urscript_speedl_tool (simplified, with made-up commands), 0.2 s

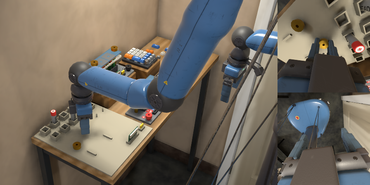R 363 777 1067, 0 100 0, 58 0 82, 94. L -160 845 929, -1 100 0, -24 0 97, 25. Base. Camera 876, 2 60 80, 100 -3 0

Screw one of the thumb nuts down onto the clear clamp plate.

right: speedl(in_tool([0.000, 0.000, 0.000, 0.00, 0.00, 0.00]), a=5)
right: rq_move(0)
left: speedl(in_tool([-0.090, 0.033, -0.093, 0.03, -0.03, -0.43]), a=5)
left: rq_move(195)
set_base([0.000, 0.000, 0.00])
